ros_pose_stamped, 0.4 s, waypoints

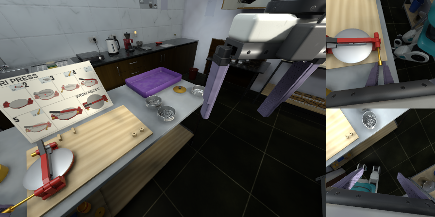R 328 -177 314, 0 0 -100, 0 -100 0, 128. L 209 440 59, 8 -47 -88, -75 -61 26, 15. Base. Camera 154 -4 480, 75 -4 -66, -5 -100 0
right_pose: {position: {x: 0.3278, y: -0.1765, z: 0.3144}, orientation: {x: -1.000, y: 0.001, z: -0.001, w: 0.001}}
right_gripper: {position: 0.1280}
left_pose: {position: {x: 0.2087, y: 0.4400, z: 0.0592}, orientation: {x: 0.886, y: -0.391, z: 0.138, w: 0.206}}
left_gripper: {position: 0.0147}
base: {forward: 0.0000, left: 0.0000, turn_left: 0.000}

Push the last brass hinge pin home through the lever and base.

right_pose: {position: {x: 0.3273, y: -0.1775, z: 0.3148}, orientation: {x: -1.000, y: 0.001, z: -0.001, w: 0.001}}
left_pose: {position: {x: 0.2267, y: 0.4185, z: 0.0589}, orientation: {x: 0.888, y: -0.387, z: 0.140, w: 0.207}}
left_gripper: {position: 0.0000}
base: {forward: 0.0005, left: -0.0004, turn_left: -0.001}
